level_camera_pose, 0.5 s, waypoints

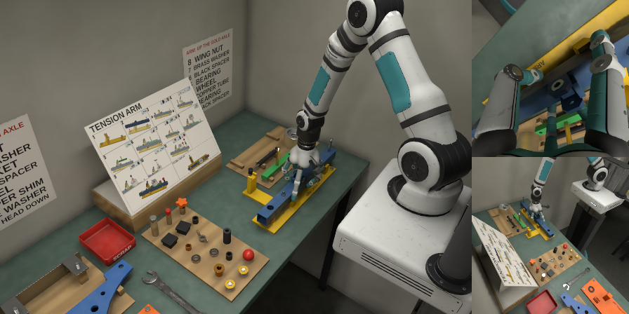R 245 905 1044, 0 100 0, -78 0 62, 49, tips 0 -33 146, 94 -31 143, 16 27 145, -16 28 145, -94 -31 142. Base. Camera 953, 1 61 79, 100 -2 0
R561726511500600500422500562049t500500500i500500500m500500500r500500500l500500500 B500500500

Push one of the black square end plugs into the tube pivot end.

R561723511500600500422499562059t500495500i518495487m506503501r495503501l481494486
